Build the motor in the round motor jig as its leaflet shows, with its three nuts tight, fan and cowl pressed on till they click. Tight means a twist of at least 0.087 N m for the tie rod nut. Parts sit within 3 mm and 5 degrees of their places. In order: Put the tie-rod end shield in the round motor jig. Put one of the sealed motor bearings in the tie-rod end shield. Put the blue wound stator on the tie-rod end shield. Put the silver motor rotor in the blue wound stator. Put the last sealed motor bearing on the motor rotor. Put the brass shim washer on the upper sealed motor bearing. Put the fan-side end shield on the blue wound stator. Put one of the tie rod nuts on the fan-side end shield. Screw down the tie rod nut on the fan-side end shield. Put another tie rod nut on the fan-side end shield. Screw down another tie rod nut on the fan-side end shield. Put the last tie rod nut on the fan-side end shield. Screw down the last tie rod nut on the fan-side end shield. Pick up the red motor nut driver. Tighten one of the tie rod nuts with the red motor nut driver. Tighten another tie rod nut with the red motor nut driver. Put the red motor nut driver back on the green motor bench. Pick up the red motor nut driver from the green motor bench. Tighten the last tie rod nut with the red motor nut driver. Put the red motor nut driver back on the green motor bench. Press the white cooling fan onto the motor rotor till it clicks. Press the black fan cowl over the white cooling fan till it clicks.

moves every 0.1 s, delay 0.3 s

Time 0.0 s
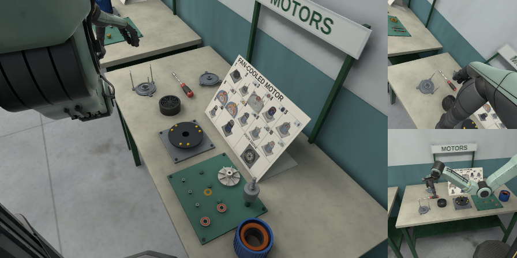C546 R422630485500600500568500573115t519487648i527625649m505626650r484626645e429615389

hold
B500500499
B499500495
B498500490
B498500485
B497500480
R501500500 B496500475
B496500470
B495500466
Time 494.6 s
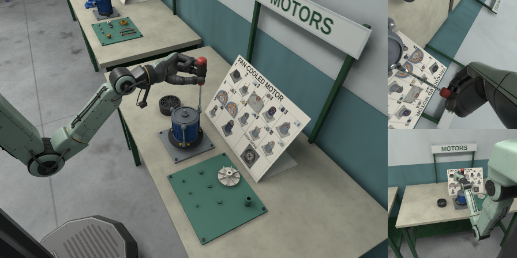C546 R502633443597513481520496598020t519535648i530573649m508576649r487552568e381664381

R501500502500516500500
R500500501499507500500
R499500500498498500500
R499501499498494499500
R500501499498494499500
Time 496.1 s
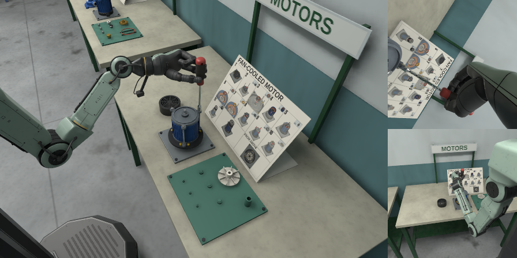C546 R502633443588512454546500589020t519534649i529572649m507575648r487552568e385662390

hold
hold
R500502499500495501500
R499502498500488501500
R499501497500485501500
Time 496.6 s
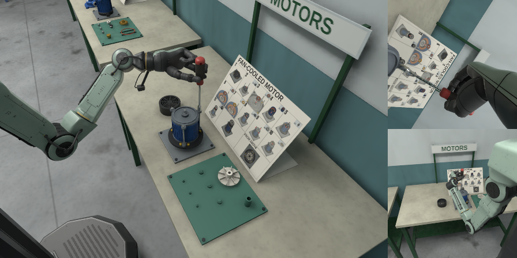C546 R502633443583512445555500583020t519534649i529572649m507575648r487552568e387661393

R499501497500486500500
R500501499500492500500
R500501500500497500500
hold
hold
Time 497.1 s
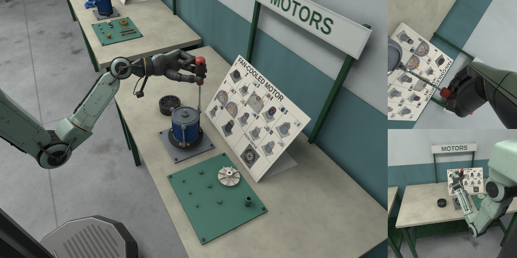C546 R502633443593512464536500593019t519536648i529573649m507576649r487552568e383663385

R501501501500507501500
R501501502500514501500
R501502504500516500500
R501501503500516500500
R501501502500515501500
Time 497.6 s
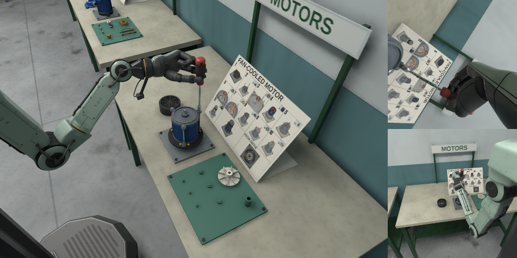C546 R502633443591512459541501591019t519536648i529573649m507576649r487552568e384663388

R501501501500512501500
R500501501500507500500
hold
hold
R500501500
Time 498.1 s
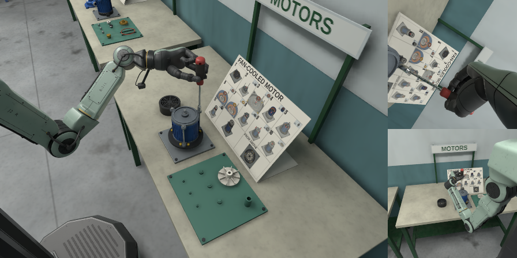C546 R502633443578512438562501578019t519536648i529573649m507576649r487552568e389660396

R501501500501502501500t504538485
R502501501500508501500
R502502502500515501500
R502502503500519500500
R502501503500518500500
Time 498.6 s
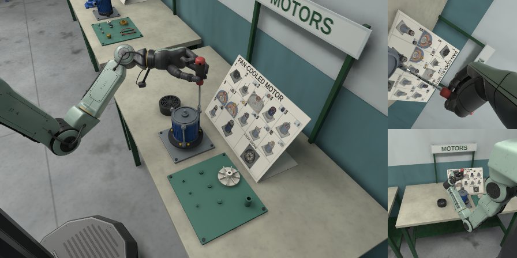C546 R502633443576512436565500576019t519536648i529573649m507576649r487552568e390659399

R501501501500511501500
R500501500
hold
hold
hold
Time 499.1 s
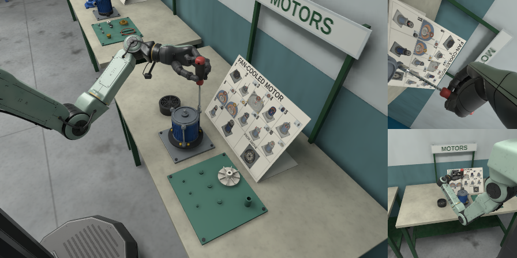C546 R502633443557511419582501558020t519536648i529573649m507576649r487552568e396654409

R501501501501506500500
R501501501501511500500
R501501501500512501500t504538484m500483494
R501501501500511501500
R501501501500507501500
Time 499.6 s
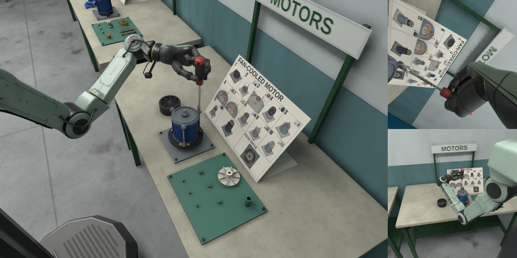C546 R502633443553512416585500553020t519536648i529573649m507576649r487552568e398651412

hold
hold
R500501500500506501500
R501501501500511501500
R502501501501512500500
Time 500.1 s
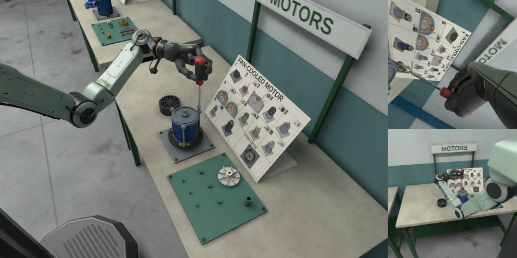C546 R502633443542511410591500542019t519536648i529573649m507576649r487552568e401648416

R502501501501511500500
R500501500500507501500
hold
hold
hold
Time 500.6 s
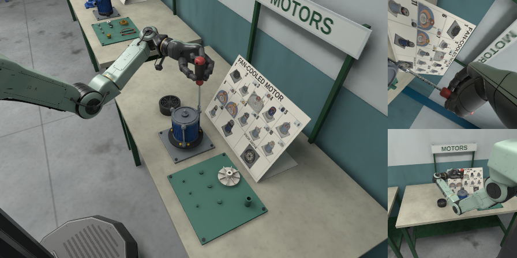C546 R502633443527511404596500527020t519536648i529573649m507576649r487552568e407641423

R501501501501506501500
R502501501501511501500
R502501500500512501500
R502501500500512501500
hold
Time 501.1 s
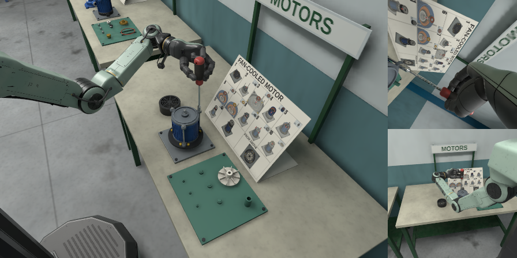C546 R502633443519512403598500519020t519536648i529573649m507576649r487552568e409638426

hold
hold
R499501500500502500500t503539484m500485495
hold
hold
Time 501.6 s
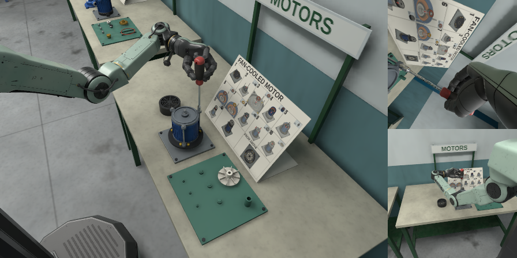C546 R502633443510512401599500510020t519535649i529572649m507575649r487552568e413633429

R501501500500508501500
R501501500500513501500
R501501500500510501500
hold
hold
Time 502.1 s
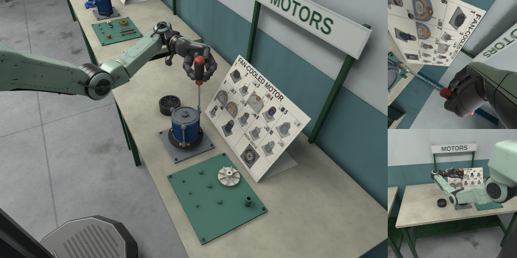C546 R502634443502511401600500502020t519534649i529572648m508575649r487552568e417627433

R498501499501496501500
R498501500500490501500
R496501500500488501500
R497501500500489500500
R499501500499493500500m499484493
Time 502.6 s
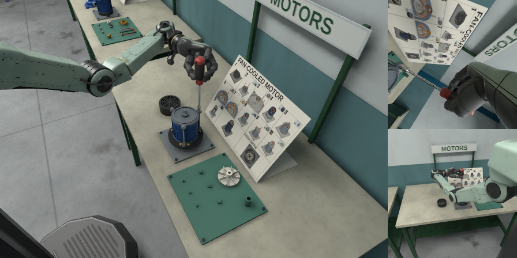C546 R502634443508512401600500508020t519535649i529572649m508575650r487552568e414631430

R500501500
R500501500500500501500
hold
hold
R500494497502497502500
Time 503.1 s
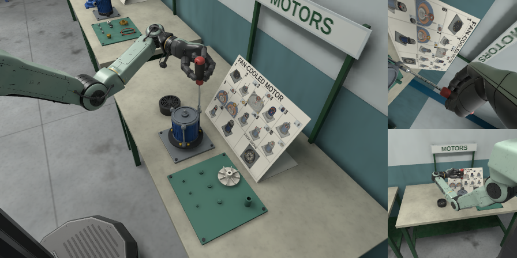C546 R502633443519512402598500519019t519537648i529574649m508576650r487552568e409638426

R500489494504492502500
R498487491503487501500t502536485m499482492
R495490490502484500500
R494493490502482500500
R494495490501480500500
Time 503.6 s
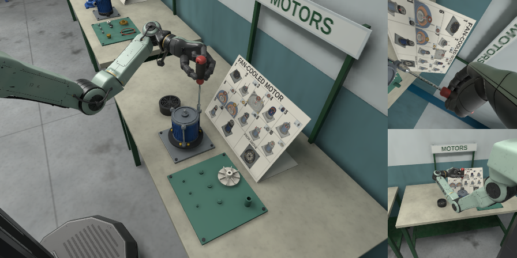C546 R502631441529516406595501530018t518538648i530574649m509577651r487552568e406643421

R494496489501479500500
R494497488501477499500
R493498487502475498500
R493499486502475499500t505535486m498480491
R494500488501477499500
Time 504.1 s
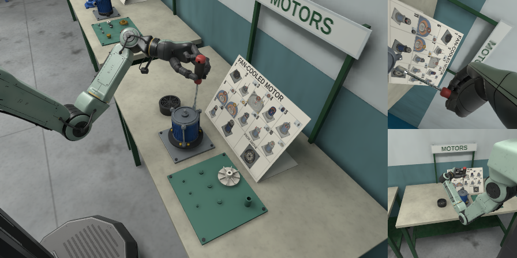C546 R500628436563519425576499564018t518538648i530574649m509577651r487552568e394657403

R496500490501480499500
R497501491501482499500
R497501492501484499500
R497501492502485499500
R497500492502485499500
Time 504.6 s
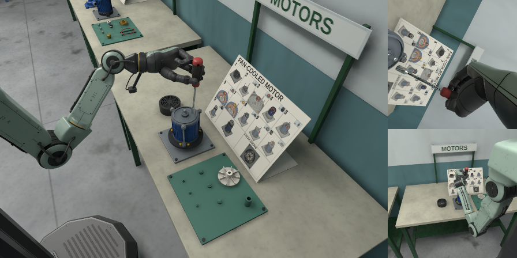C546 R498628432589520458543496590018t518538648i530574649m508577651r487552568e382664383

R498500492501486499500
R498500493501487499500
R498501493501487499500
R498500493501486499500
R498501493501486499500
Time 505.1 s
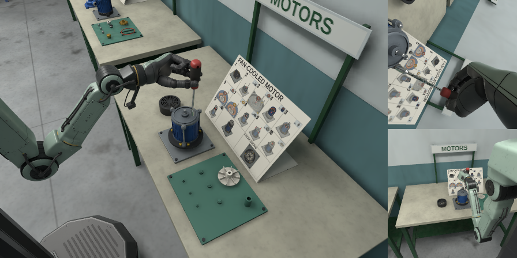C546 R497628429597519485517493598018t518538648i530574649m508577651r487552568e376665375

R498501494501486499500
R498501494501487500500t506535486m498480490
R498500493501486500500
R498500492501484499500
R498500492502483499500
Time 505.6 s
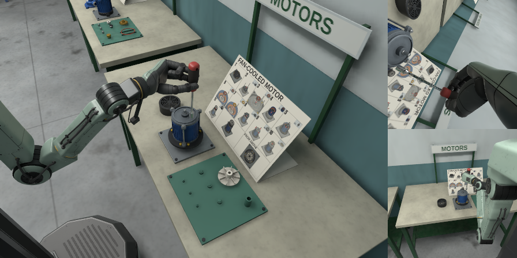C546 R496628426598516511491491599018t518538648i530574649m508577651r487552568e375665373

R499501491502482499500
R499501490502479498500
R498501489502476497500
R498502488502474497500
R498502487501472498500
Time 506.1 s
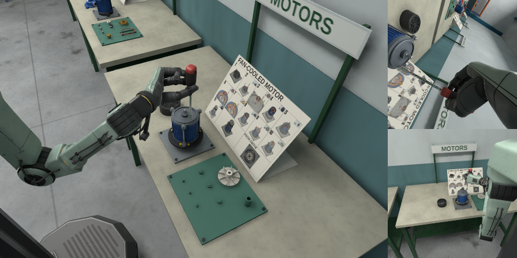C546 R494628422589512543458489590018t518538648i529574649m507576650r487552568e384664370

R499502488501472498500
R499504489502472497500
R499508490501474497500
R499510491501477498500
R499507495500485499500
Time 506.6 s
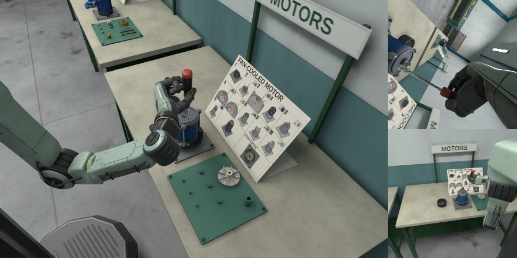C546 R491628417557503582418490557018t519538648i529574649m507576650r487552568e406658364

R499503499
hold
R499500501
hold
hold
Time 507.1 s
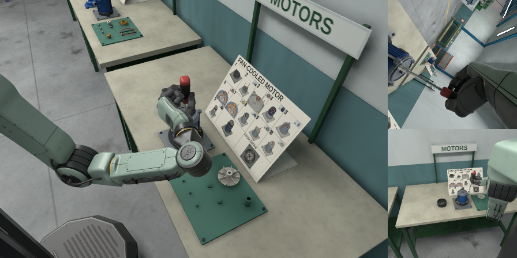C546 R490631415537501593408492537018t519538648i529574649m507576650r487552568e416653363

R501500501499499502500
R500500501498499503500
R500501501
R500502501500500501500
R500502500
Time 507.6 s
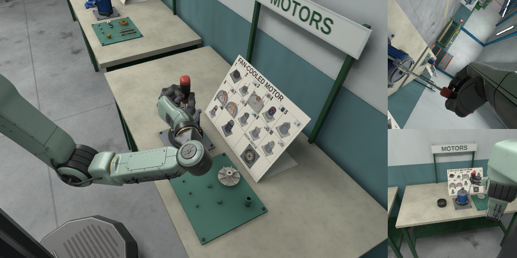C546 R490631415537504593408490537018t519538648i529574649m507576650r487552568e417652363

R500502499
R500502498
R500502497
R501502497
R501503499
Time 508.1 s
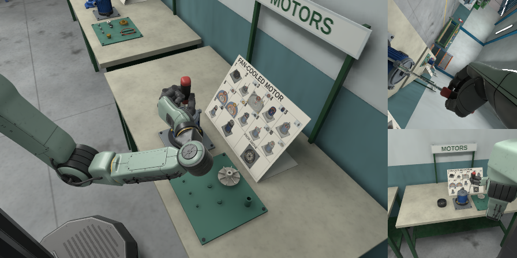C546 R490632415536504593408489537018t518538648i529574649m506576650r487552568e417652363

R500503500
R500504500
hold
hold
R500502505499502500500
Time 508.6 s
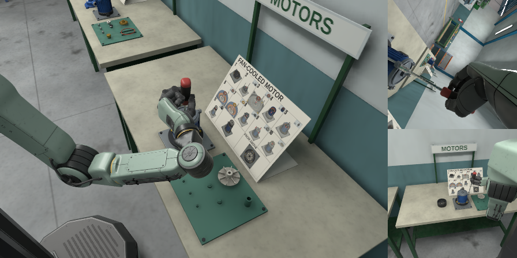C546 R490632414536503593408489537018t518538648i529574649m506576650r487552568e417652362

R499500509499504501500
R497500510499505501500
R497501508499506501500
R498501505500507501500
R499501502500507501500
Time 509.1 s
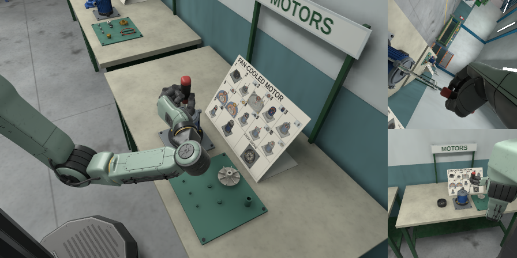C546 R490632416541505591410489541018t518538648i529574649m506576650r487552568e414654363

R499501503498508501500
R498501506497510501500
R498501507496511501500
R498501507496511501500
R498502505497513501500
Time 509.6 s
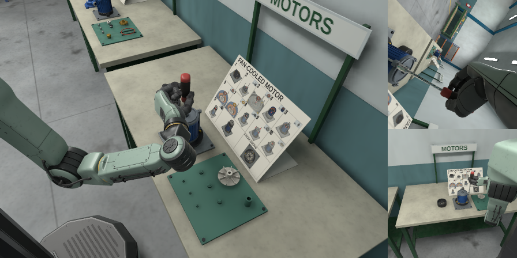C546 R490632418554508584417489555018t517538648i529573649m506577650r487552568e406658365

R498502504498515501500
R498502503499516501500
R498502503499516501500
R498500503499517501500
R498500502499517501500
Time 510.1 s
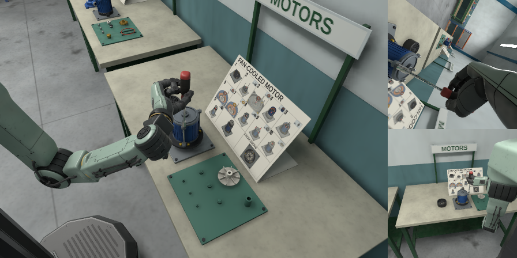C546 R490633420573515567434491575018t518538648i529574649m506576650r487552568e394662367

R498500502500516501500
R499500503500516501500
R499500503499516500500
R498500503499516500500
R498500503499517501500
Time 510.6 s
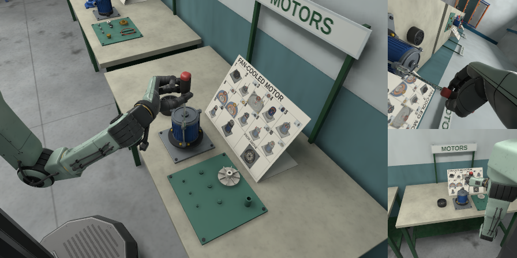C546 R490633420590518540460492591018t518538648i529574649m506577650r487552568e379665370

R499500503499515500500
R499501502498506499500
R499501500497497499500
R500501500497492499500
R501502500497492500500
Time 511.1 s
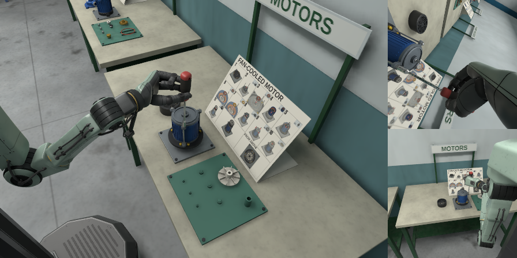C546 R490633420597519517484495599018t518538648i529574649m506576650r487552568e369666371

R501502500498495500500
hold
hold
R499498500499498499500
R497495499500496498500
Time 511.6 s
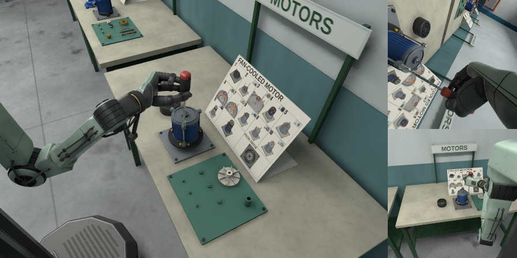C546 R489633421595518525474499597018t519538648i529574649m506576650r487552568e373666371

R495496494503494496500
R493499489506492494500
R492501487508491493500
R493502488507492494500t505534486i498481492m500480490
R497501493504496497500
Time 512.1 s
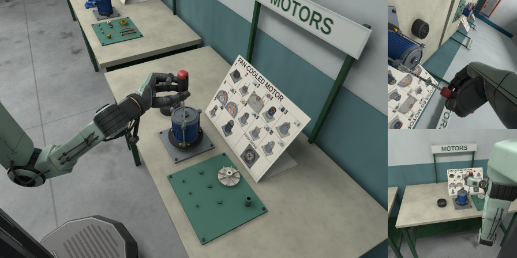C546 R487631419593512535466497594018t519538648i529574649m506576650r487552568e372666370

hold
hold
hold
hold
hold
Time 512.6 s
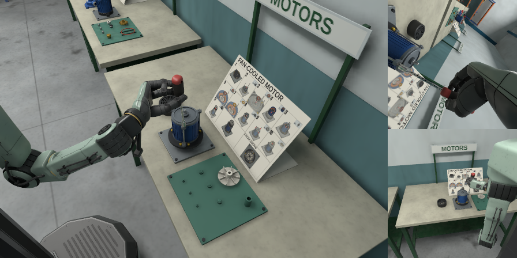C546 R485631416591504542459492591018t519537648i529574649m506576650r487552568e370666370

R499500500501500500500
R498500501502500500500
hold
R499501500
R500503500
R500503500
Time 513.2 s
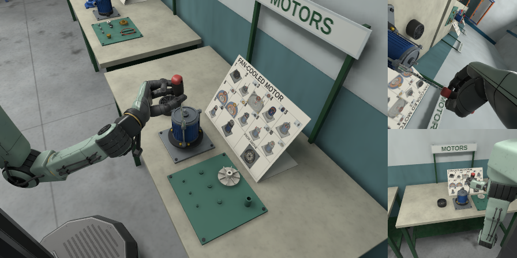C546 R485631416591503542459491591018t519538648i529574649m506576650r487552568e370666370

R499501498
R498500496
R498500497
R499501499t504534487
R499502500
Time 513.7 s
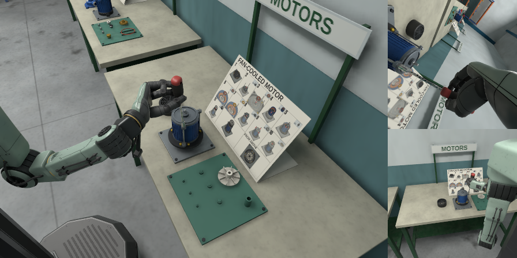C546 R485632415591503542459491591018t519537648i529574649m506576650r487552568e369666370

hold
hold
R503500503500502501500
R505500507500504501500
R505500508500505501500
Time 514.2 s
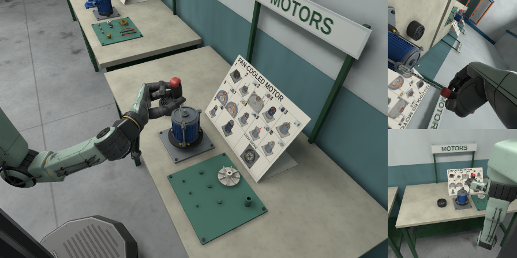C546 R484633415591503542459491591018t519537648i529574649m506576650r487552568e368666370

R503500507500506501500
R501500504501506501500
R500500502501507501500
R501499503499508502500
R502499505498509503500
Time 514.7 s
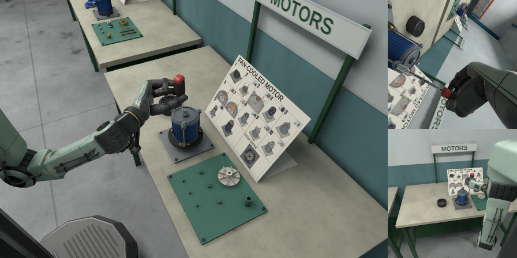C546 R486633418594505534467490594018t517537648i529573648m506576650r487552568e366666370

R503500506498510503500
R503500506497511503500
R501499504498512502500
R500499503500513502500
R500499502500513501500
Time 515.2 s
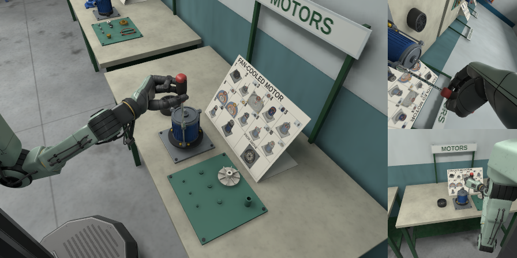C546 R488633419598511517484491598018t517537648i529573648m506576650r487552568e362666370

R500500502500512501500
R500499502500512501500t506536486i499483494
R500499502500513501500
R501500501500513501500
R501500501500512501500i498486495
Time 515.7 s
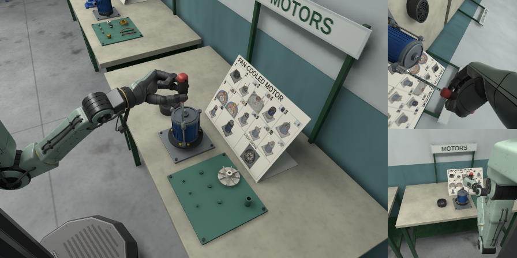C546 R488633420599515494507493599019t517535648i529572648m506575649r487552568e360666368

R501500501500514501500t505540484m501483493
R502500501500515501500
R502500502500515501500t505536485i497485494
R501501502499516501500
R501501503499517501500
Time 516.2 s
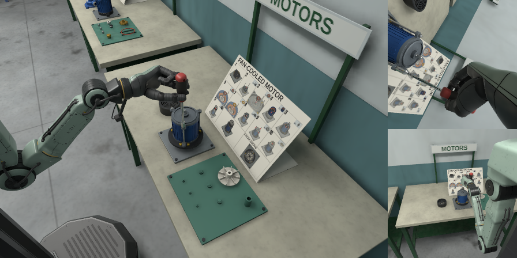C546 R488633420594517471531493595016t518538648i531571648m508574648r487552568e364666369

R502500502499517502500t505533486i497484494m498483492
Rt505528489i497482494m498485494
R499500501498500502500
R498501500497494503500
R499501500497493502500t505530487
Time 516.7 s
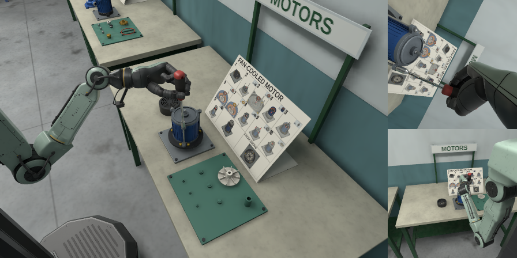C546 R489633420582518446556495583007t519543646i530570648m509570647r487552567e372666376

R500501500498495502500
Rt505531487i498481492m499486493
hold
hold
R500501500500505501500
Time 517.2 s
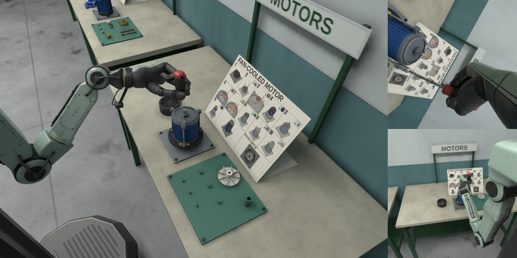C546 R489633420586518453548500588006t519544646i529570649m508568648r487552567e371666374

R500501501500511501500
R500501502500513501500
R501501502500512501500
R500501501500508501500
hold
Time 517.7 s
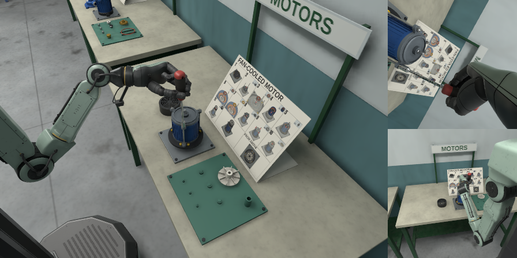C546 R489633420581518444557500582006t520543647i531569649m509568648r487552567e374665378

hold
hold
R499501502500506501500
R500501502500510501500
R500501502500508502500
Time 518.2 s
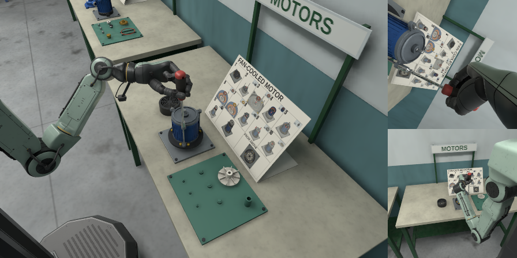C546 R489633420576518438563499577006t520543647i531569648m509568648r487552567e376665380

hold
R498501501501502502500
hold
R498501501501501502500
R498501501501496502500
